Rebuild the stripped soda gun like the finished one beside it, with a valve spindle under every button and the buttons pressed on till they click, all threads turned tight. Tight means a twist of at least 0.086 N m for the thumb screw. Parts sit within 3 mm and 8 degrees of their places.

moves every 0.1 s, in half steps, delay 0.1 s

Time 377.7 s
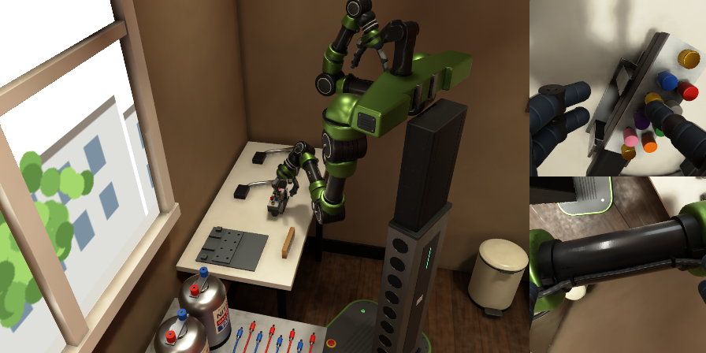C535 R595679677500600500429500571126t500425646i512574647m488574647e561704706 L508825675491600500401491491044t500531645i512470646m488470647e550786594

L504544493
L502532493t500500502
L499508496t500500503
L497488495
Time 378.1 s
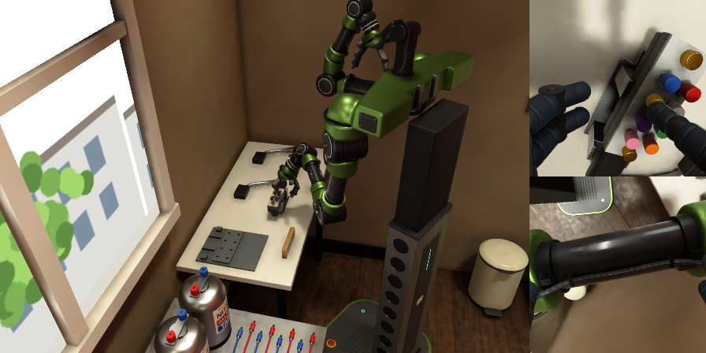C535 R595679676500600500429500571126t500425646i512574647m488574647e561705706 L508826675487599500401488491045t500532644i512470646m488470647e550786593

L492482484t500499503
L490482469
L491488465
L496498470t500500499
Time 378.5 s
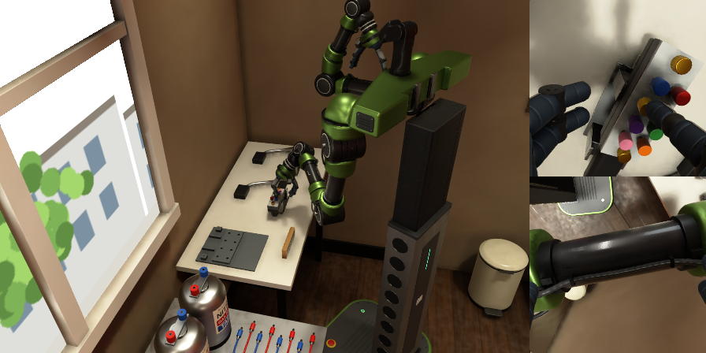C535 R594679678500600499429501571126t500425646i512574647m488574647e561705707 L507824673491600499401491491044t500531647i512470646m488470647e550787592

L499512482
L499524490
L500536494
L502544493
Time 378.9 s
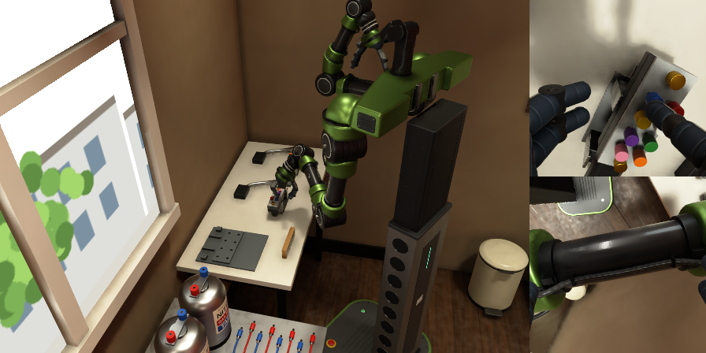C535 R595679677500600500429500571126t500425646i512574647m488574647e561704706 L507825670491600500401491491044t500531645i512470646m488470647e550788589

L504544493
L502534493
L499510496
L494488500
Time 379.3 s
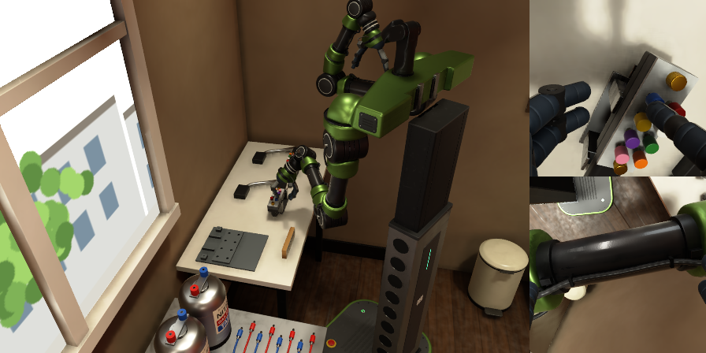C535 R596679676500600500429500571126t500425646i512574647m488574647e561705707 L507826670488599500401488491044t500532644i512470646m488470647e551788589

L481482505t500500502
L471482507t500500502
L470486505
L480498503t500499500
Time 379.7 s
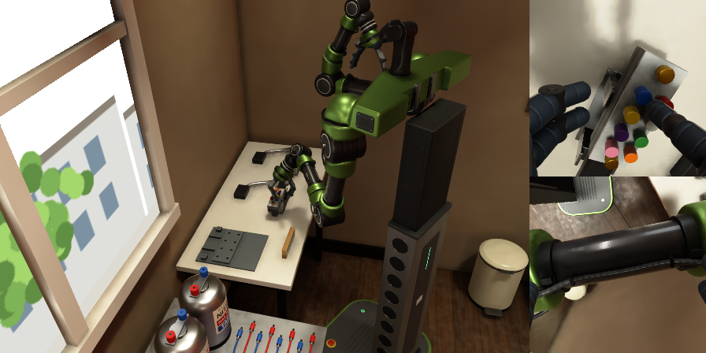C535 R594679677500600499429501571126t500425646i512574647m488574647e561705707 L503824671491600499401491491044t500532646i512470646m488470647e549788591

L489512499
L495524497t500500499
L499536496
L502544493
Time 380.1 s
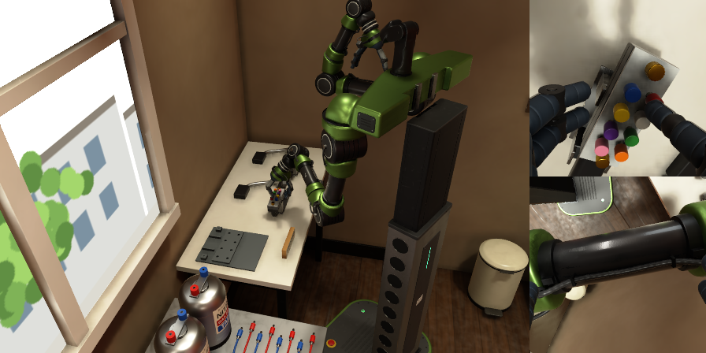C535 R595679677500600500429500571126t500425646i512574647m488574647e561704706 L501825671491600500401491491043t500530645i512470646m488470647e548787592

L504544493
L502534493t500502502
L501508498
L498488500t500502503
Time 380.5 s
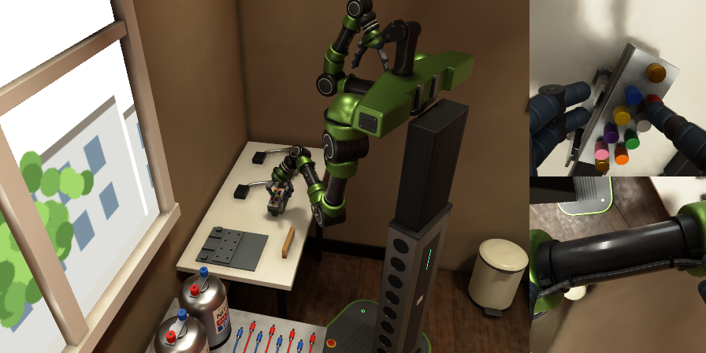C535 R595679676500600500429500571126t500425646i512574647m488574647e561705706 L501826671488599500401488491043t500530644i512470646m488470647e549787591

L498480500
L498478500t500501502
L503480497
Lt500499499
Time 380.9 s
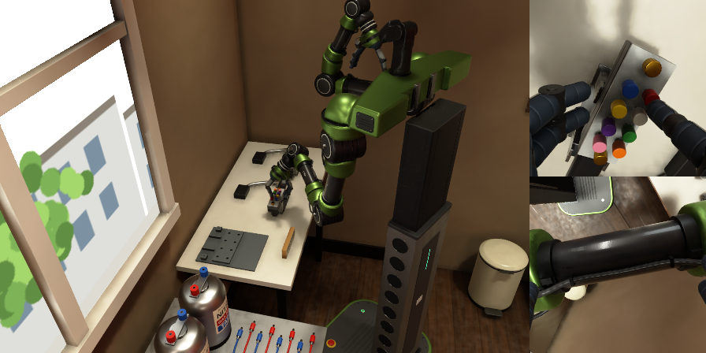C535 R594679678500600499429501571126t500425646i512574647m488574647e561705707 L501824672491600499401491491045t500532646i512470646m488470647e548787592

hold
hold
hold
hold
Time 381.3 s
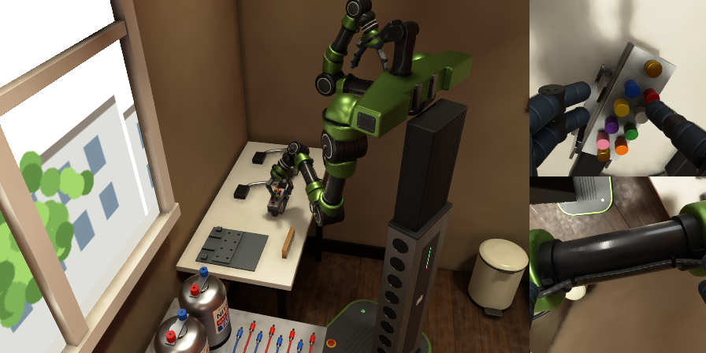C535 R595679677500600500429500571126t500425646i512574647m488574647e561704706 L502822671492600499401492491044t500531645i512470646m488470647e548787592

hold
hold
L501498498
Lt500501500i500499500m500499500
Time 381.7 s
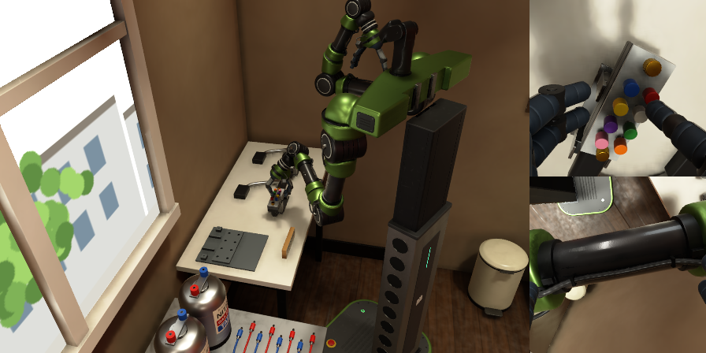C535 R594679677500600500429500571126t500425646i512574647m488574647e561704707 L501822671492600499401492491044t500531645i512470646m488470647e548787592

L500496492t500509500i500490500m500491500
L502490485t500513500i500487500m500487500
L506488466501500496500t500511500
L508492442500500494500
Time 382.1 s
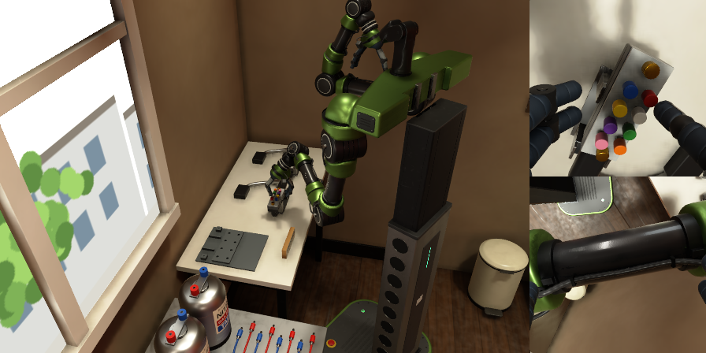C535 R595679677500600500429500571126t500425646i512574647m488574647e561704706 L501821670492600499401492491062t500540646i512461646m488461647e548787592

L511496421500500492500
L513498412501500489500
L511502421501500489500
L510506442500500492500
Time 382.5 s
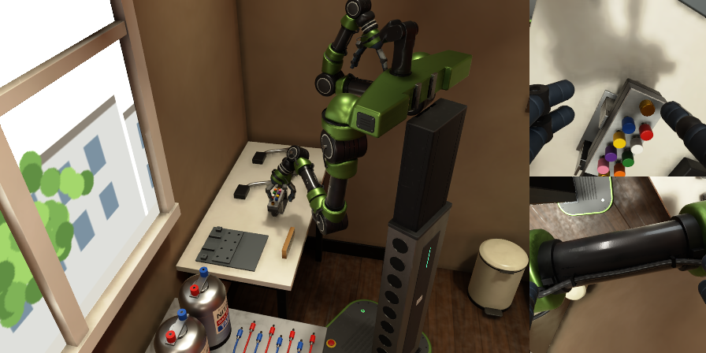C535 R595679677500600500429500571126t500425646i512574647m488574647e561704707 L503821658497600500400497491069t500544645i512458646m488457647e551789583

L505508464
hold
L502504493500500498500
L501500498
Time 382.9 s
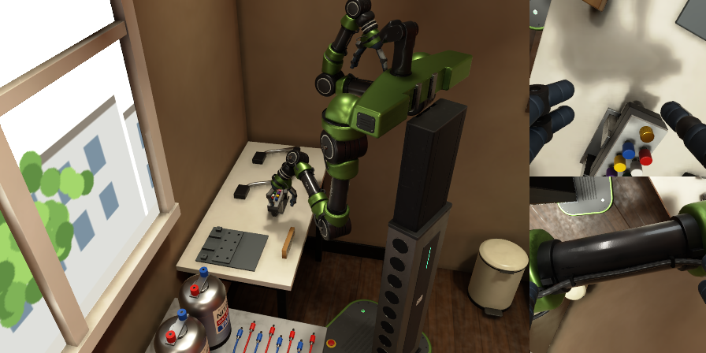C535 R594679677500600500429500571126t500425646i512574647m488574647e561704707 L504822652499600500400499491069t500544645i512458646m488457647e552790576

hold
hold
hold
hold
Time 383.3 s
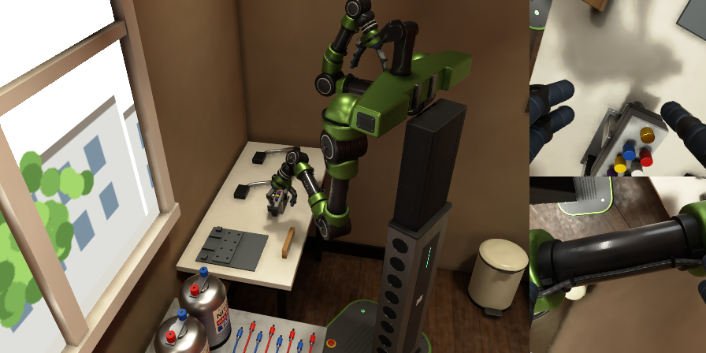C535 R595679677500600500429500571126t500425646i512574647m488574647e561704707 L504822652500600500400500491069t500544645i512458646m488457647e552790576

hold
hold
hold
hold
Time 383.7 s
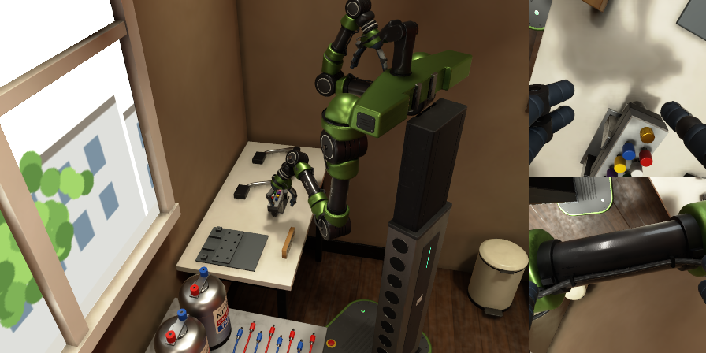C535 R594679677500600500429500571126t500425646i512574647m488574647e561704707 L504822652500600500400500491069t500544645i512458646m488457647e552790576

done
